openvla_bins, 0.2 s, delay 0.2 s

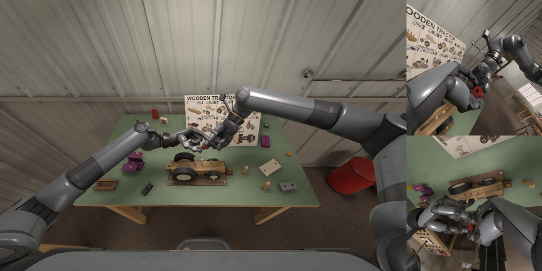R 13 39 549, -77 57 -28, 12 57 81, 9, tips 15 30 123, 25 65 125, 6 45 64, -13 42 57. L -3 37 557, 83 49 -27, -55 63 -55, 20, tips 17 -20 124, 26 -71 125, 6 -44 69, -13 -42 61. Base. Head 0 50. Camera 1527, 0 -64 -77

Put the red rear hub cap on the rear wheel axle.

128 128 128 128 128 128 0 128 128 128 128 128 128 128 128 128 128 128 128 118 122 132 128 128 128 51 128 128 128 128 128 128 128 128 128 128 128 129 128 128 128 128 128
